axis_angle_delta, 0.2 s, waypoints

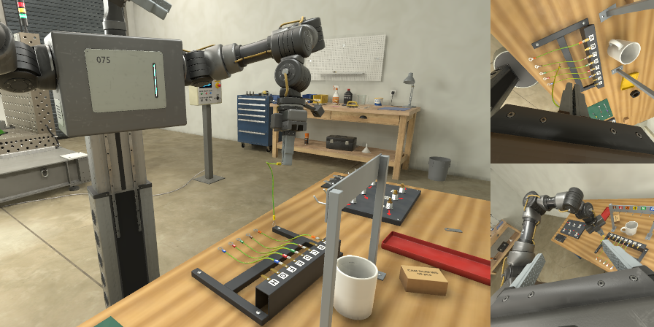R 334 33 604, 29 82 -50, 83 -47 -29, 110. L 538 243 252, 14 -19 -97, 89 -41 21, 2. Camera 1073 -287 457, -77 58 -27, 60 80 0

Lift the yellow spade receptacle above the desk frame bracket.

right position: 0.0 0.0 0.0
left position: 0.0 0.0 0.0; rotation: 0.37 0.53 0.76 0.1; gripper: 0.0
